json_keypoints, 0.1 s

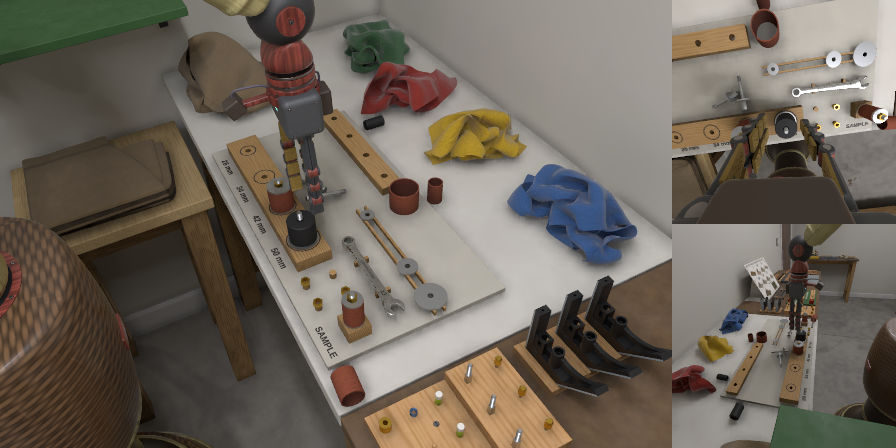R 531 -31 129, 2 -1 -100, -12 -99 1, 53. Base. Camera 310 -681 705, 27 67 -69, 90 -43 -7
{"arm": {"points": [528.8, -29.8, 249.1, 534.9, 5.2, 128.9, 526.5, -67.1, 129.4]}, "base": [0.0, 0.0, 0.000]}

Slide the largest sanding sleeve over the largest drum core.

{"arm": {"points": [580.6, -28.1, 245.0, 586.6, 11.6, 124.7, 577.2, -69.8, 125.3]}}
